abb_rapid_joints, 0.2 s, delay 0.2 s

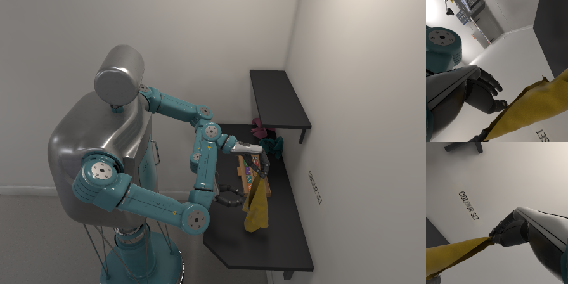R joints 63 4 -52 110 -20 -114 27, 553 -88 327, 42 -45 -79, 89 5 45, 0, tips 14 47 124, 22 51 126, 3 50 127. L joints 69 21 -97 112 -30 -43 6, 487 -105 216, 97 -24 -9, 25 97 0, 23, tips 15 -28 125, 21 -66 126, 4 -65 125. Torso joints 309. Base. Camera 384 -734 961, 0 79 -61, 100 2 3
T_ROB_R: MoveAbsJ [62.7,3.7,-51.8,109.8,-20.5,-113.5,27.4], vmax, fine, tool0;
T_ROB_R: g_MoveTo 0.0;
T_ROB_R: Set_thumb [13.7,46.7,123.5];
T_ROB_R: Set_index [22.4,50.7,125.8];
T_ROB_R: Set_middle [3.1,50.4,126.6];
T_ROB_L: MoveAbsJ [69.3,20.7,-97.1,111.8,-30.4,-42.7,6.5], vmax, fine, tool0;
T_ROB_L: g_MoveTo 22.7;
T_ROB_L: Set_thumb [15.0,-27.9,124.6];
T_ROB_L: Set_index [21.4,-65.8,125.6];
T_ROB_L: Set_middle [4.1,-65.4,125.3];
Set_torso [308.9];
Set_base [0.0,0.0,0.0];

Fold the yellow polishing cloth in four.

T_ROB_R: MoveAbsJ [62.7,3.7,-51.9,109.7,-20.5,-113.6,27.4], vmax, fine, tool0;
T_ROB_R: g_MoveTo 0.4;
T_ROB_R: Set_thumb [21.1,83.9,100.5];
T_ROB_R: Set_index [17.0,20.2,108.3];
T_ROB_R: Set_middle [5.7,33.5,116.4];
T_ROB_L: MoveAbsJ [70.9,18.4,-95.8,107.5,-28.2,-40.2,6.7], vmax, fine, tool0;
T_ROB_L: g_MoveTo 23.0;
T_ROB_L: Set_thumb [15.6,-27.7,124.1];
T_ROB_L: Set_index [21.4,-66.0,125.6];
T_ROB_L: Set_middle [4.1,-66.0,125.4];
Set_base [0.0,-0.2,0.0];
